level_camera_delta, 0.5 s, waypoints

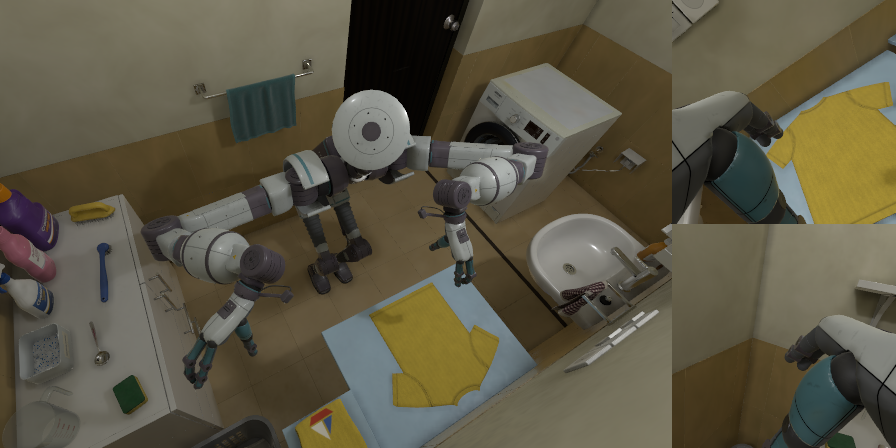R -204 876 194, -3 84 -54, -73 -39 -56, 119, tips 21 -14 152, 30 130 154, 6 130 154. L 427 978 539, 0 100 0, -48 0 88, 119, tips 22 14 152, 30 -130 154, 6 -130 154. Base. Camera 2055, 5 82 57, 100 -6 0

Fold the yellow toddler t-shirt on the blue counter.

R520510510504492502492t500508501i500492501m500492500 L507506494500497500492t500492501i500508501m500508500
